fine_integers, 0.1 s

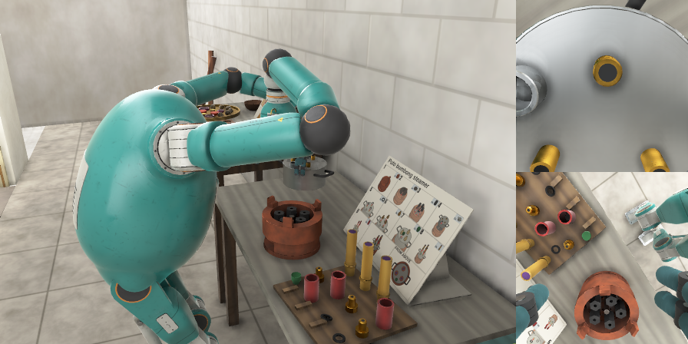R 286 -183 383, 0 -1 -100, -85 52 -1, 90, tips 0 -54 146, 12 53 147, -12 53 147. L 544 238 179, 1 2 -100, 59 80 2, 126, tips 0 86 138, 12 -85 139, -12 -85 139. Base. Camera -86 -1190 769, 28 89 -37, 95 -31 -2
28562,-18323,38310,15360,-27364,133,9021,0,-5431,14572,1152,5304,14673,-1151,5296,14651,54403,23771,17918,-9822,-29837,-302,12610,0,8622,13783,1151,-8519,13859,-1151,-8510,13862,0,0,0

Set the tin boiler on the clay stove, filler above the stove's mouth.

28515,-18360,38268,15361,-27366,130,9050,0,-5455,14569,1151,5339,14671,-1151,5337,14639,51656,19333,19818,-10989,-29435,-302,12610,0,5004,14841,1151,-5645,14854,-1152,-5643,14852,-3,-17,-1
